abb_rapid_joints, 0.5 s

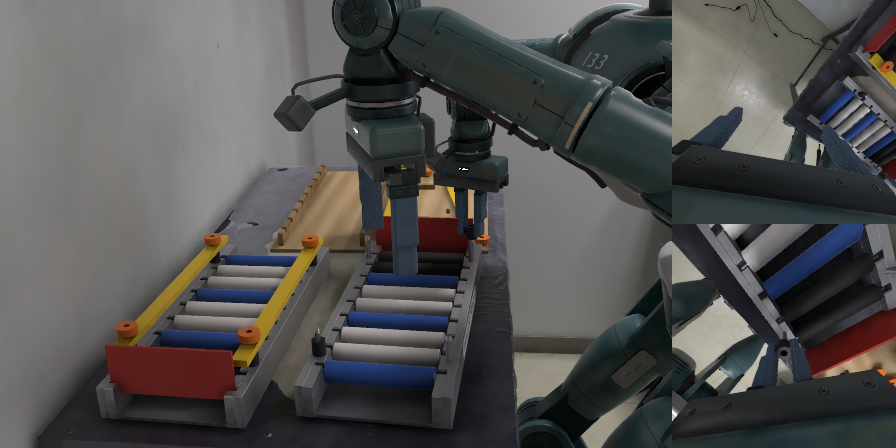R joints 88 35 -96 134 -96 86 34, 284 -92 111, -1 0 -100, 91 -41 -1, 17. L joints 135 83 -108 102 -79 115 -139, 355 459 310, -1 0 -100, 35 -93 0, 110. Torso joints 329. Base. Camera 268 1169 590, 18 -92 -35, -98 -16 -6
T_ROB_R: MoveAbsJ [87.6,35.1,-95.9,134.2,-96.1,86.1,33.8], vmax, fine, tool0;
T_ROB_R: g_MoveTo 17.5;
T_ROB_L: MoveAbsJ [134.9,82.9,-108.3,101.7,-78.8,114.8,-138.9], vmax, fine, tool0;
T_ROB_L: g_MoveTo 110.0;
Set_torso [329.0];
Set_base [0.0,0.0,0.0];

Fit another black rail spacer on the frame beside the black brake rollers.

T_ROB_R: MoveAbsJ [86.2,35.0,-97.3,133.7,-98.6,85.3,33.7], vmax, fine, tool0;
T_ROB_R: g_MoveTo 11.5;
Set_base [-0.1,0.2,0.0];
